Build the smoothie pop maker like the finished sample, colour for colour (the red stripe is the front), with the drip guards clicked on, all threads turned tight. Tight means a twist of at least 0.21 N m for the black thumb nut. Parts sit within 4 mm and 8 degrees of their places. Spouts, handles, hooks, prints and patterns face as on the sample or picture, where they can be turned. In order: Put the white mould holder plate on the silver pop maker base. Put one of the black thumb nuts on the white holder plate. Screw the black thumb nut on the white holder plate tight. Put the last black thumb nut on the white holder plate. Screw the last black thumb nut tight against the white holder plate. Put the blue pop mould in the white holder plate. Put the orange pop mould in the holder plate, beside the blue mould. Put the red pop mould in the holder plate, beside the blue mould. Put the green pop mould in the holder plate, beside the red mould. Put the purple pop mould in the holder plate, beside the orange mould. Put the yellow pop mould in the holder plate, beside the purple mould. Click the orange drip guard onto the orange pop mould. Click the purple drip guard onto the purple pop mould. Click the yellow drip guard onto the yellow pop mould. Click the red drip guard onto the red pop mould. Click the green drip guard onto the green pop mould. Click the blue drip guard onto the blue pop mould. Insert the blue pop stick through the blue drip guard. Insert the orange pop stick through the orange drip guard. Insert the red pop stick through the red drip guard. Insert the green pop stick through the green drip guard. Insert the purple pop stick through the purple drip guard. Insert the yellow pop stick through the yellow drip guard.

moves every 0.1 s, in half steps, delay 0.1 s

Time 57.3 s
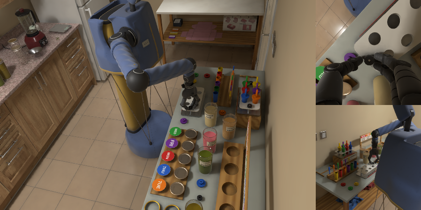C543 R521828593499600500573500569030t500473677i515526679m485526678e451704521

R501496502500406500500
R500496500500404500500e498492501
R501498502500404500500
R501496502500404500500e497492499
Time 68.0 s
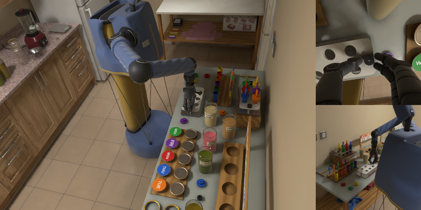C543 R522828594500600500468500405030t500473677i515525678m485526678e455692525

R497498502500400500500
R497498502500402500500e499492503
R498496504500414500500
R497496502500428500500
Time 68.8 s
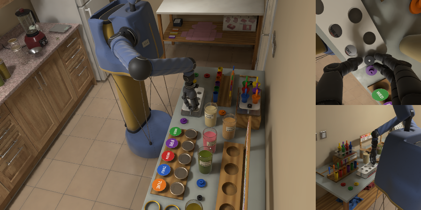C543 R521828594500600500561500421030t500473677i515525678m485526678e455690526

Rt500508500i500491500m500492500
R499496503500508500500t500502499i500498499m500498499
R499496503500532500500t500505498i500495498m500495498e497504499
R501498504500560500500t500502499i500498499m500498499
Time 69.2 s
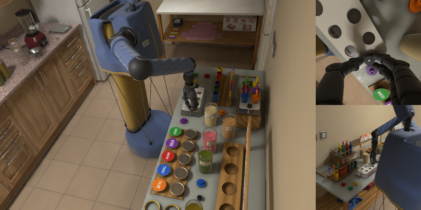C543 R521828594500600500553500415023t500477676i515522678m485522678e455690526

R501498504500580500500t500507499i500494499m500495499
R501498502498592501500t500510497i500491498m500492498e497512495
R501498502498596501500t500512496i500490497m500490497
R501498502498596501500
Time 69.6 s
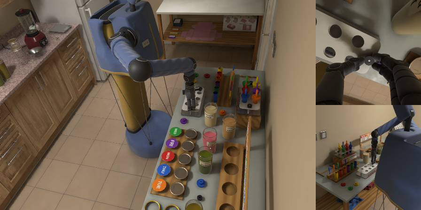C543 R521828594499600500483500401019t500478676i515519678m485520677e455692525

R499498503499596498500e491514494
R499498503499598498500m500492498
R501498502500600500500
R500498500498602501500e493514493
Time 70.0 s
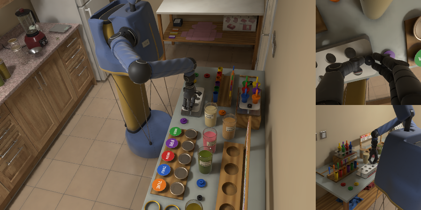C543 R522828593500600500428500430019t500479676i515519678m485520678e454695524

R498498501498600501500
R498498501498600501500e494512495
R498498501500600500500
R498498501497602499500e494514495
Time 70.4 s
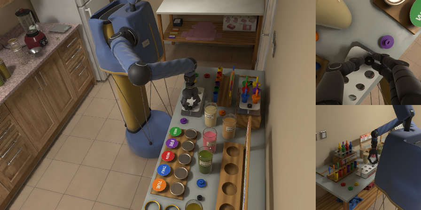C543 R522828593500600500400500497019t500478676i515519678m485520678e453697523

R498498501498602501500
R497498502498598501500e495512496
R497498502500596500500
R497498502499596498500e488514493
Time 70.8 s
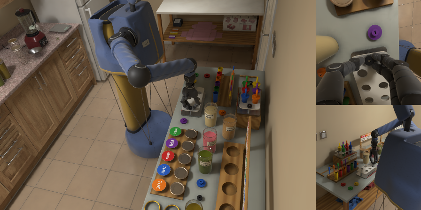C543 R522828593500600500423500564019t500478676i515519678m485520678e452699523

R497498502500596500500
R497498502498596501500e495510496
R497498502498596501500
R498498504498596501500e494514495
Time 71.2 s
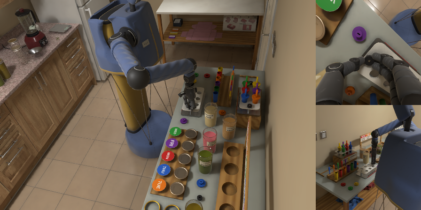C543 R521828592500600500492500600019t500478676i515519678m485520678e452701522

R496498505500596500500
R496498505500596500500e492510496
R498498504500596500500
R498498504498596501500
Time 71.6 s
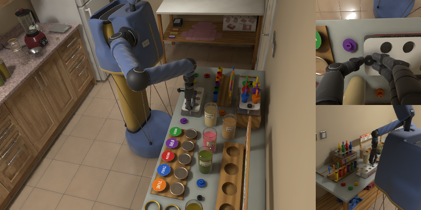C543 R521828593500600500551500586019t500478676i515519678m485520678e451703521

R498498504498596501500e495512496
R498498504500596500500
R499498506500596500500e493510497
R499498506500596500500
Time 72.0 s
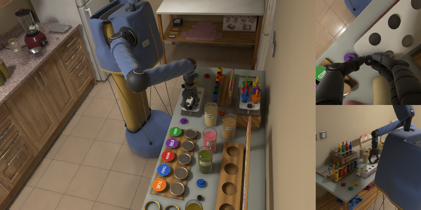C543 R521828593500600500595500532019t500479676i515519678m485520678e450705521

R499498506498586501500
R498498504498570501500e495508496
R499498503500544500500
hold
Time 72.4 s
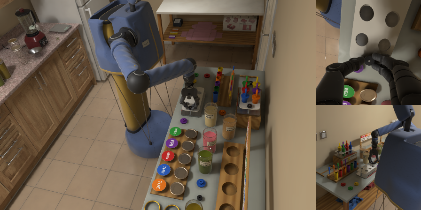C543 R521828593500600500598500482019t500479676i515519678m485520678e450707521

hold
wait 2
Rt500507498i500495499m500495499
R499498503498494501500t500501500i500499500m500499500
R499498503500470500500t500499500i500501500m500501500
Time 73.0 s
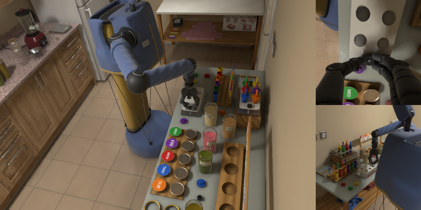C543 R521828593500600500598500481019t500478676i515520678m485520678e451707521

R498500501500444500500t500498500i500502500m500503500e493496497
R498500501500422500500t500497500i500504500m500504500
R499498503500410500500
R499496503500406500500e497494499
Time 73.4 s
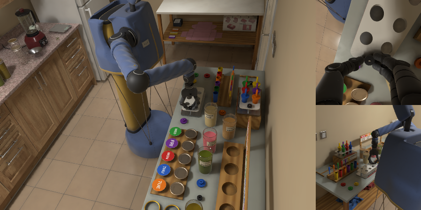C543 R521829593499600500597501525025t500475677i515523678m485524678e451706521

R500496500500404500500i500501500m500501500
R501496502500404500500t500499500i500501500m500501500e497492499
R501500502500406500500i500501500
R501498502500416500500t500499500e497492499
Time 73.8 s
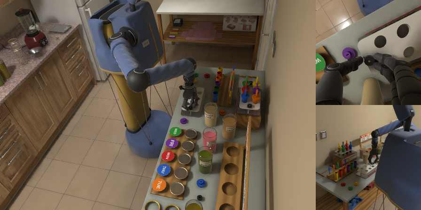C543 R521828593500600500557500582028t500474677i515525678m485525678e451704522

R501496502500430500500i500501500
R501496502500456500500
R499498503500482500500
hold
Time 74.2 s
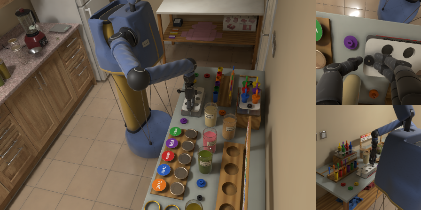C543 R521829593500600500518500598030t500473677i515525678m485525678e451703522

hold
R499498503500502500500t500506500i500494500m500494500
Rt500507500i500495500m500495500
R498500501500504500500t500509497i500492498m500493498
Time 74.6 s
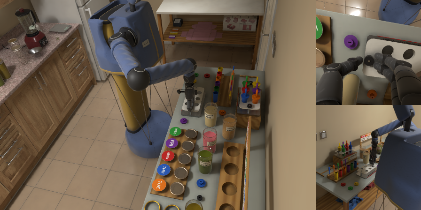C543 R521829593500600500518500598025t500476677i515523678m485523678e451703522

Rt500520491i500484494m500484494
R499500503500502500500t500531484i500476489m500475489
R499500503500504500500t500532483i500475489m500473488
R499498503500516500500t500532483
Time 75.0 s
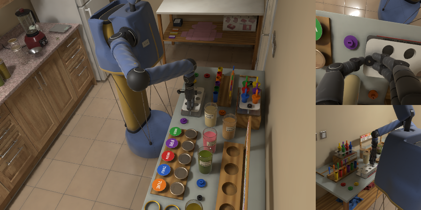C543 R521829592500600500521500598016t500480675i515518677m485520677e451703521

R498498504500528500500m500473489
R499498503498532501500e499500498
R499498503498532501500
R501498504498532501500
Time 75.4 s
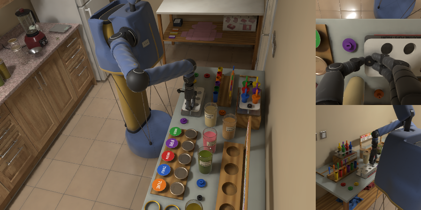C543 R521829592500600500538500592016t500480675i515518677m485520677e451704521

R499498503500534500500
R499498503500534500500
R498498504498534501500
R498498504498534501500e500500500
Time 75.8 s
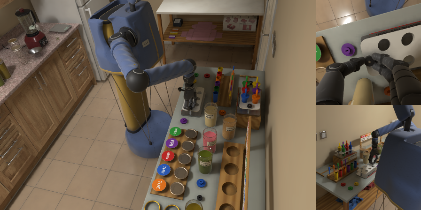C543 R521829593500600501560499580016t500480675i515518677m485520677e450705521

R499498503498532501500
R499498503498532501500
R499498503498534501500
R499498503500534500500
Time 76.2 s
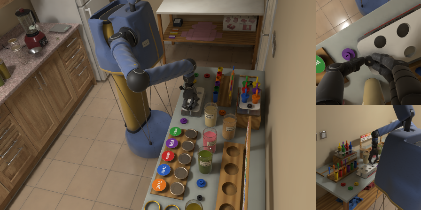C543 R521829593500600500577500564016t500480675i515518677m485520677e451705521

R499498503500532500500
R499498503498524501500
R499498503498516501500
R499498503500514500500
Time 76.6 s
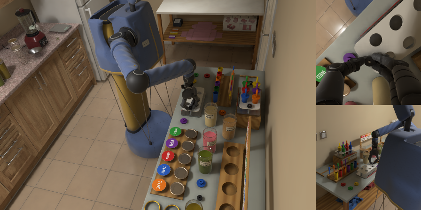C543 R520829593500600500588500548016t500480675i515518677m485520677e450706521

R499498503500512500500e498498501
R499498503498512501500
R502498503498512501500
R501498502501512502500
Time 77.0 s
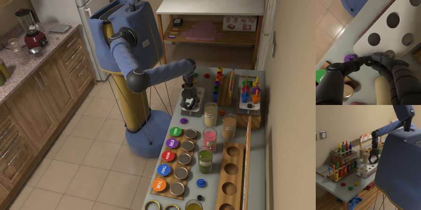C543 R520829593500600499592500540016t500480675i515517677m485520677e451705521

R499498503501514502500
R499498503500514500500
R499498503500496500500
hold
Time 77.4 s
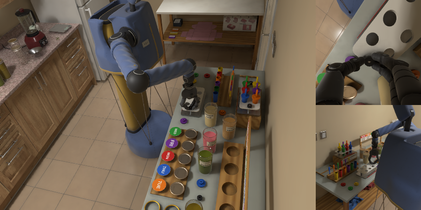C543 R520829593500600500594500534016t500480675i515517677m485520677e450706521

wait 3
Rt500520492i500486495m500483494
Rt500503499i500497499m500497499
Rt500499500i500501500m500501500
Rt500498500i500502500m500502500
Rt500497500i500503500m500503500
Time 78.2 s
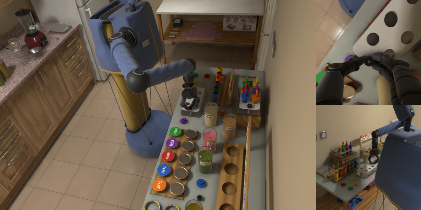C543 R520829593500600500593500538021t500477676i515520677m485522677e450706521

Rt500495500i500507500m500506500
Rt500493500i500509500m500507500
Rt500492501i500508501m500507501
R499496503t500493501i500504501m500506501
R499490503t500494501i500503501m500506501
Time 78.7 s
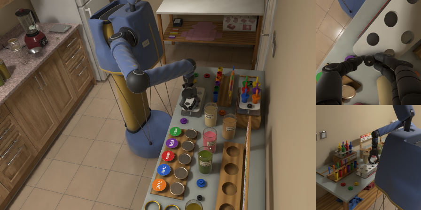C543 R520829593500600500593500537035t500470676i515528677m485528677e450706521

R499480503t500499500
R499458498t500501500i500501500m500500501e486472500
R499436491t500502500m500498500e480436506
R500426468t500502500e462428504
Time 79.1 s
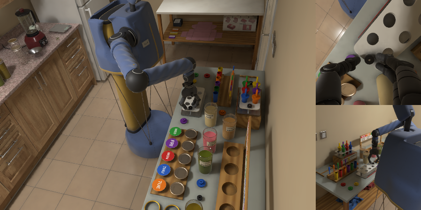C543 R520823592500600500593500537041t500468677i515530678m485532678e448698521

R499424442e436446495
R499436416e421474486
R500452401e422490485
R500466393e433488490
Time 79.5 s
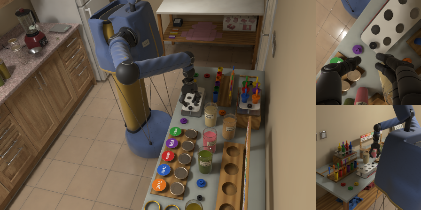C543 R520809578500600501593500537038t500469676i515530678m485530678e433690520

R500474393e443472498
R502476392e448476499
R500478393e453496495
R499480392e461502495
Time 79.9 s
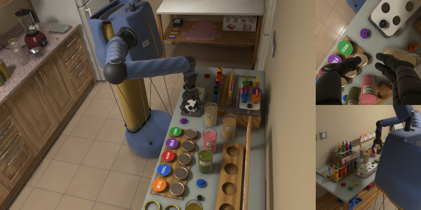C543 R521803552500600501593500537038t500469676i515530678m485530678e422686519

R500480389e465506495
R501480391e473504496
R499480392e482502498
R501478391e490500500
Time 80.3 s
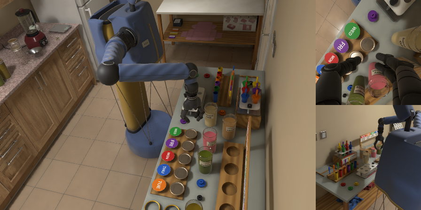C543 R520800530500600501593500537038t500469676i515530678m485530678e416687519

R501478391e494502499
R499480392e500500500
R499480392e510500500
R501478391e517502500
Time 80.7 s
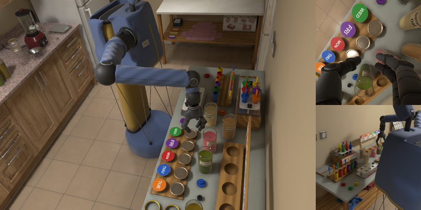C543 R520796507500600501593500537038t500469676i515530678m485530678e415686519

R501478391e526498502
R501480391e534496504
R502480392e539498505
R502482392e549504505
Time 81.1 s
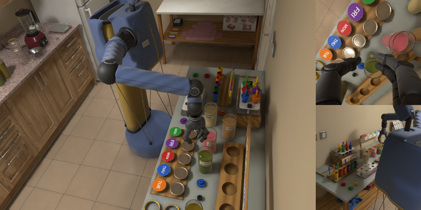C543 R521792482500600501593500537038t500469676i515530678m485530678e421685519

R501486391e558506507
R500502393e567516506
R501522398e574538503
R502552414
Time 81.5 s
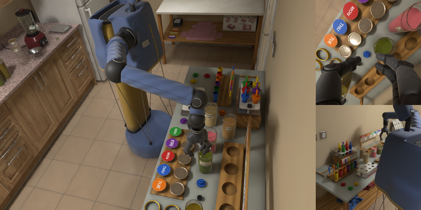C543 R520792459500600502593500537038t500469676i515530678m485530678e433688520

R501578434
R500596461
R499606484
R501600497
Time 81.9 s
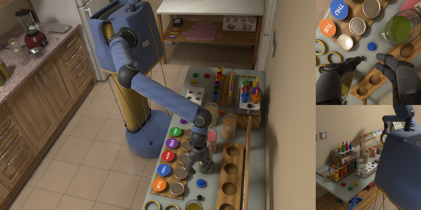C543 R521812446499600501593500537038t500469676i515530678m485530678e442700519

R501586504
R500562507
R500540507
R501516504
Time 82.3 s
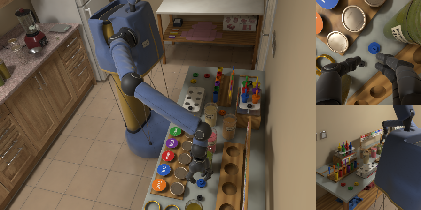C543 R521827445499600501593500537038t500469676i515530678m485530678e443708519

hold
hold
hold
B501496500
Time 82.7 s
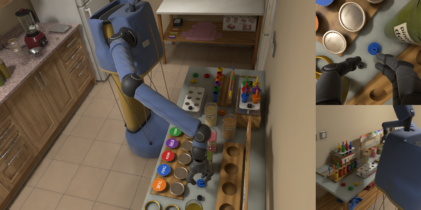C543 R521828446500600500593500537038t500469676i515530678m485530678e443709518

R498498504 B503487501
B506477502
B508471503
B508469503
